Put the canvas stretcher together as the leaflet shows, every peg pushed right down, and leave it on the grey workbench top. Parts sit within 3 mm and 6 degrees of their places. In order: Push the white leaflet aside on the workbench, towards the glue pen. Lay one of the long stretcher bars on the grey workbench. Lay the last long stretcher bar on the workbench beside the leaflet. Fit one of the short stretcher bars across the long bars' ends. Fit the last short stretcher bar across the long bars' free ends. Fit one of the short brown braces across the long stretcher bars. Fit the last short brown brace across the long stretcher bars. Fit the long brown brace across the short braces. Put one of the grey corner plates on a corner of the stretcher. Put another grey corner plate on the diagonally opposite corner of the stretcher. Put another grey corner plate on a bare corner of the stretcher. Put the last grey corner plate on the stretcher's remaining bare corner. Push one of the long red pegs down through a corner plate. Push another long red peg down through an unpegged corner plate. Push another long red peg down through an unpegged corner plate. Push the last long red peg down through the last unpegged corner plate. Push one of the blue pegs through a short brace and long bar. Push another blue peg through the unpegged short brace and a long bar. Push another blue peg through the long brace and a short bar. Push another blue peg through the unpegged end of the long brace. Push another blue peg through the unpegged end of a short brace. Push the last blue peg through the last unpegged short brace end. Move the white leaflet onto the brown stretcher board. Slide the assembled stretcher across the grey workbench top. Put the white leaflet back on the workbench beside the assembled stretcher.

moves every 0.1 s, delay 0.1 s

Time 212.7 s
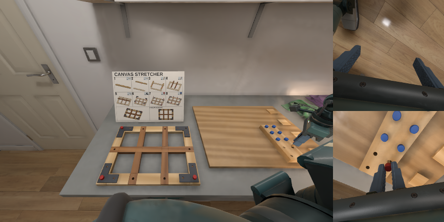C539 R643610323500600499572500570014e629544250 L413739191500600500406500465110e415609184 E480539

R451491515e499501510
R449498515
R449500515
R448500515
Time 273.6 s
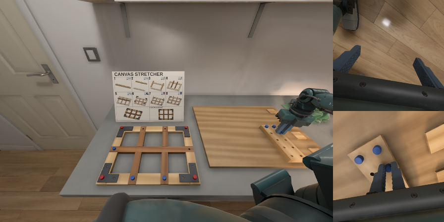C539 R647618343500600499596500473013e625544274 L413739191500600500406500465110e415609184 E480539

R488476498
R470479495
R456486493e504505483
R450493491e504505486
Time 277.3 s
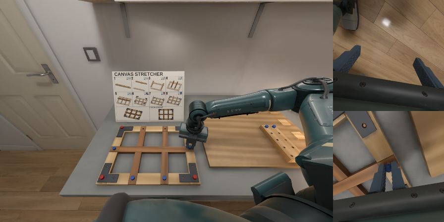C539 R528622324500600499596499473013e598543311 L413739191500600500406500465110e415609184 E480539

R500506500
hold
hold
R500502500500500500517
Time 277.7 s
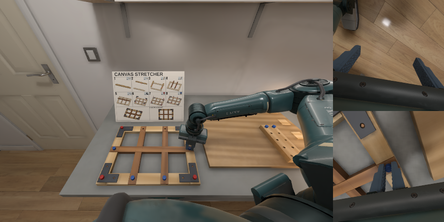C539 R528624324500600499596499473013e597544312 L413739191500600500406500465110e415609184 E480539

hold
hold
hold
hold
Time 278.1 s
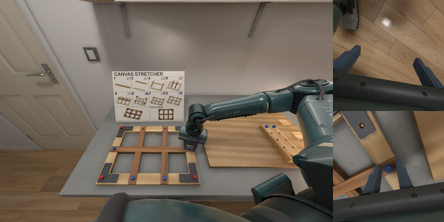C539 R528625324500600499596499473030e597544311 L413739191500600500406500465110e415609184 E480539

hold
R500493500
R500481500
R509472502
R523469506
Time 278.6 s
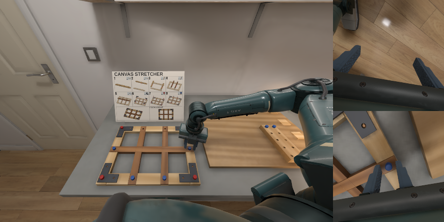C539 R528621324500600499596499473030e598542311 L413739191500600500406500465110e415609184 E480539

R537474510
R545485512
R550493514
R551498514
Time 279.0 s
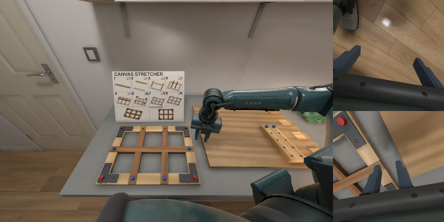C539 R542610328500600499596500473030e610540300 L413739191500600500406500465110e415609184 E480539

R551500514
R551500514
R550500514
R550500514
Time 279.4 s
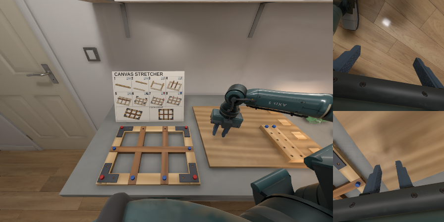C539 R564610334500600499596500474030e620542286 L413739191500600500406500465110e415609184 E480539

R551500514
R551500514
R551501514
R550500514
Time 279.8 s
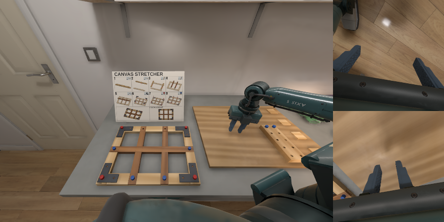C539 R586610340499600499596500474030e624543277 L413739191500600500406500465110e415609184 E480539

R551500514
R551500514
R551500514
R551500514
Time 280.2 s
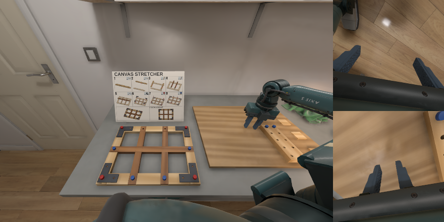C539 R608610346499600499596500474030e625543274 L413739191500600500406500465110e415609184 E480539

R548500513
R544500513
R537501511
R526502508
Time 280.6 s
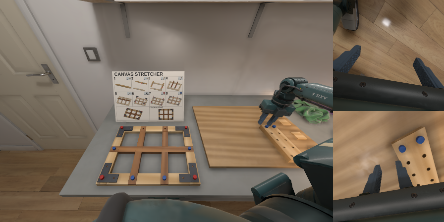C539 R629610351499600499596500473030e624543278 L413739191500600500406500465110e415609184 E480539

R515501505
R506500502
hold
hold
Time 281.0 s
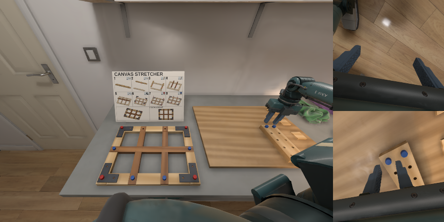C539 R637610353500600499596500473030e622543281 L413739191500600500406500465110e415609184 E480539

hold
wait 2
R499501500
hold
hold
